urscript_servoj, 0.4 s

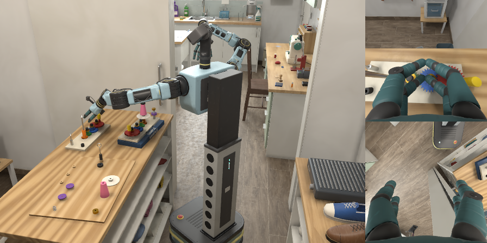R joints 137 67 -103 102 -65 116 129, 392 -330 397, 0 0 -100, 0 100 0, 112, tips 19 -66 131, 19 66 131, -19 66 131, -19 -66 131. L joints 78 73 -94 94 -138 57 -14, 583 487 115, 56 38 -73, 57 -82 1, 0, tips 19 5 131, 19 -8 130, -19 -9 131, -19 5 130. Torso joints 754. Base. Camera -1184 1294 979, 67 -61 -43, -67 -74 -1
servoj([2.3991, 1.1719, -1.8018, 1.7821, -1.1288, 2.0210, 2.2457]) # right
rq_move(0) # right
set_thumb([0.019, -0.066, 0.131]) # right
set_index([0.019, 0.066, 0.131]) # right
set_middle([-0.019, 0.066, 0.131]) # right
set_ring([-0.019, -0.066, 0.131]) # right
servoj([1.3675, 1.2672, -1.6458, 1.6485, -2.4086, 0.9888, -0.2419]) # left
rq_move(255) # left
set_thumb([0.019, 0.005, 0.131]) # left
set_index([0.019, -0.008, 0.130]) # left
set_middle([-0.019, -0.009, 0.131]) # left
set_ring([-0.019, 0.005, 0.130]) # left
set_torso([0.754])
set_base([0.000, 0.000, 0.0000])

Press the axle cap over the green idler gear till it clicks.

servoj([1.3594, 1.1633, -1.6680, 1.6303, -2.5710, 1.2798, 0.1351]) # left
set_thumb([0.019, 0.003, 0.130]) # left
set_index([0.019, -0.004, 0.129]) # left
set_middle([-0.019, -0.007, 0.130]) # left
set_ring([-0.019, 0.002, 0.129]) # left
set_base([0.000, 0.000, 0.0005])
